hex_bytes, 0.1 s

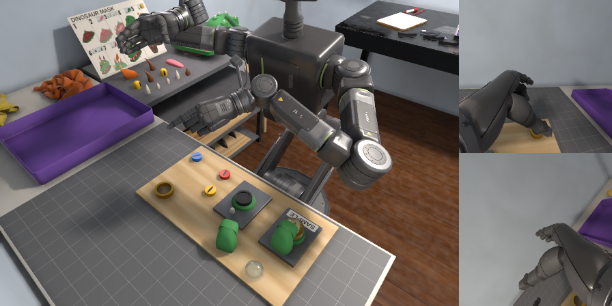R -221 298 760, -4 10 -99, -100 1 4, 96, tips 15 -12 123, 21 106 124, 4 106 125, -13 107 122, -28 104 102. L -128 485 667, -77 60 20, 49 38 78, 72, tips 15 12 123, 15 -105 124, 6 -43 74, -10 -40 66, -21 -39 59. Base. Camera 733, -1 67 75, 100 2 0

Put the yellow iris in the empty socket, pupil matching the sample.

80080080080080080000080080080080080080080080080080080080080080080074986F8B577D7837C040C800800800800800800800800800800800800800800800800800800
